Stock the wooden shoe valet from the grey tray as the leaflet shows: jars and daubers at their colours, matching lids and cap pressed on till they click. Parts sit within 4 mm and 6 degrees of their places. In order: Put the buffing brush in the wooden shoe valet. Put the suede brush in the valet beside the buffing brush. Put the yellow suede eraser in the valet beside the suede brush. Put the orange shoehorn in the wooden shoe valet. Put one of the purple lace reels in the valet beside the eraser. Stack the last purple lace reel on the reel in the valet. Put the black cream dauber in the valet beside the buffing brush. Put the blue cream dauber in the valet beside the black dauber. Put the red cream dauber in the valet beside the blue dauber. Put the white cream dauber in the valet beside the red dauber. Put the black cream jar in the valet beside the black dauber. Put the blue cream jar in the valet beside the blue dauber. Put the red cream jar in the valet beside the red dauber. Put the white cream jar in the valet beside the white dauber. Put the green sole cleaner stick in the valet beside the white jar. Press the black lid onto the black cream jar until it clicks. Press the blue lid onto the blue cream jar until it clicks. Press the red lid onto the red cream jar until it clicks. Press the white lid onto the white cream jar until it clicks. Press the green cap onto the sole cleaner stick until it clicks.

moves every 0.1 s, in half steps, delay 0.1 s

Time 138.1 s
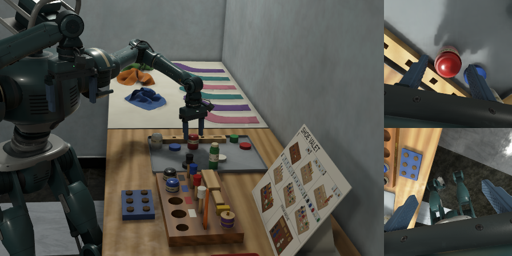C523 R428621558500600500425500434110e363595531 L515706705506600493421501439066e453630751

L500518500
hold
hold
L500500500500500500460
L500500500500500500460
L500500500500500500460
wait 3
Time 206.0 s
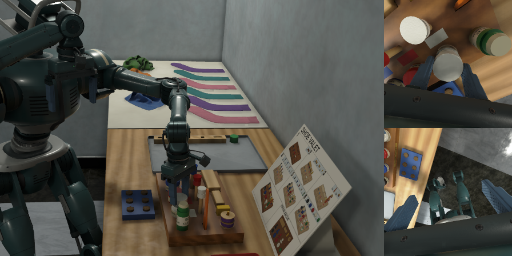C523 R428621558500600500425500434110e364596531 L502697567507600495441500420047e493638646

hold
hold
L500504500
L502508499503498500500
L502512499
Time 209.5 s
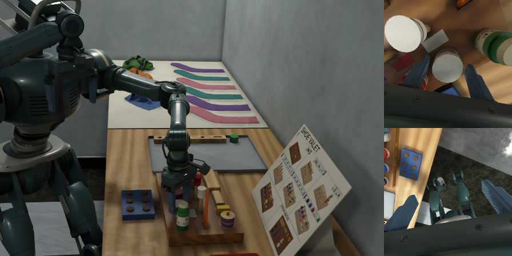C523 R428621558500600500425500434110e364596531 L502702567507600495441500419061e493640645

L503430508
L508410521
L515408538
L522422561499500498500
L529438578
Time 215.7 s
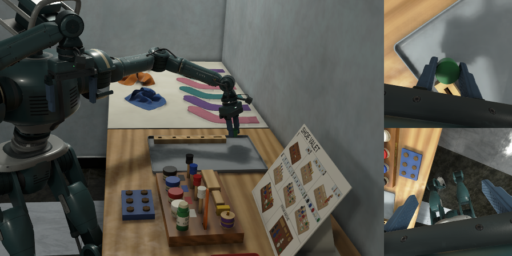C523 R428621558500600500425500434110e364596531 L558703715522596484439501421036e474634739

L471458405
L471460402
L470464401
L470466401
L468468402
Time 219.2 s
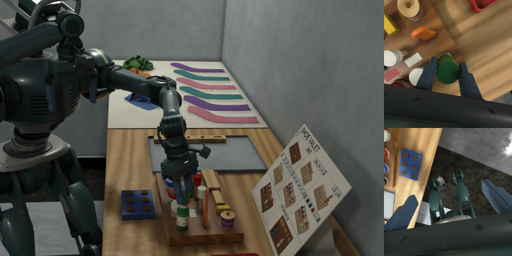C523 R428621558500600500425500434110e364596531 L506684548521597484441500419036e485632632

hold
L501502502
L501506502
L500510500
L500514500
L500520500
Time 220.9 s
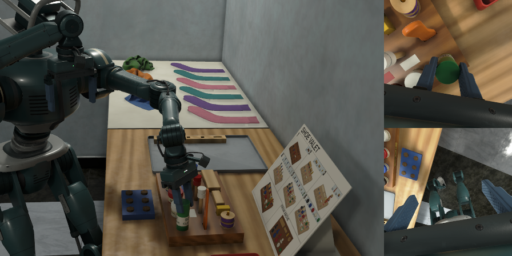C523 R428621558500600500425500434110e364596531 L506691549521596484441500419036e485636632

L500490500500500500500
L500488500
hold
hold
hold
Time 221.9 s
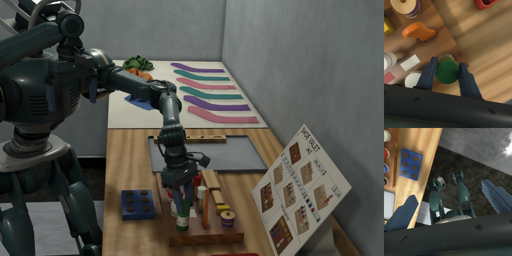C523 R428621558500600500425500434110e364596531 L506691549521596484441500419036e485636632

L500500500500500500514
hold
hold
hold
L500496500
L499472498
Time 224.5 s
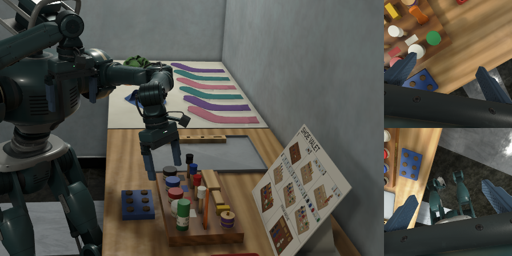C523 R428621558500600500425500434110e364596531 L491662547521596484441500419107e481620630

hold
hold
hold
hold
hold
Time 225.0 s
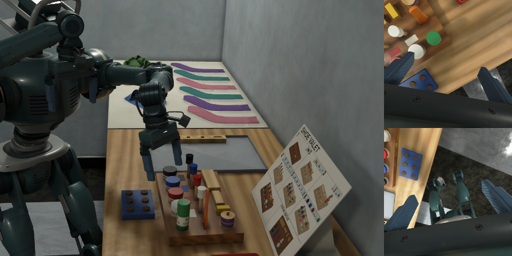C523 R428621558500600500425500434110e364596531 L491662547521596484441500419110e482620630

hold
hold
hold
hold
hold
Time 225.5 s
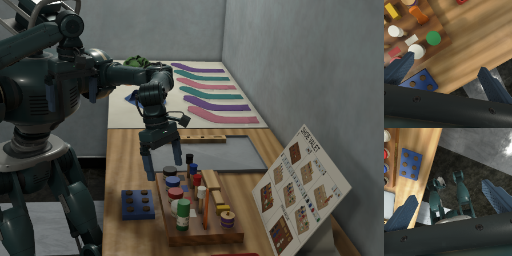C523 R428621558500600500425500434110e364596531 L491662547521596484441500419110e482620630

done
